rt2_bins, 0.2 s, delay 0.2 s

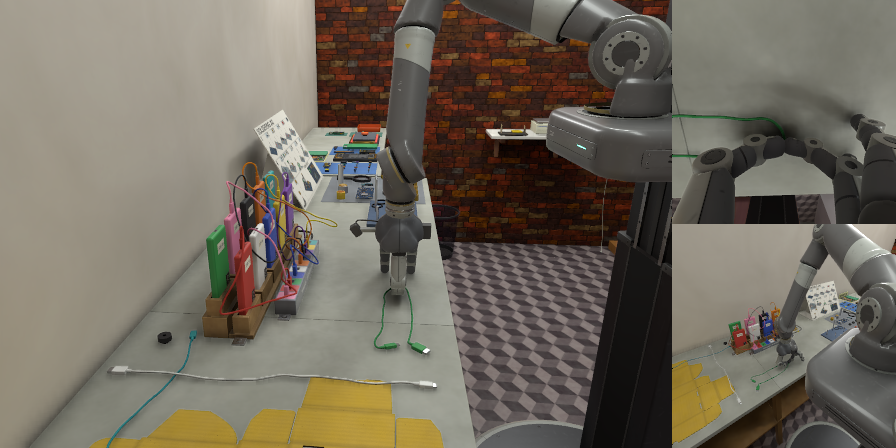R 445 -73 814, -1 -7 -100, -12 -99 7, 0, tips 0 -10 160, 30 95 176, 0 8 162, -30 95 176. Base. Camera 583 951 1338, 0 -94 -34, -100 1 -1

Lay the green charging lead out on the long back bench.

0 128 128 128 128 128 128 242 128 117 132 128 137 122 128 143 134 128 137 122 128 128 128
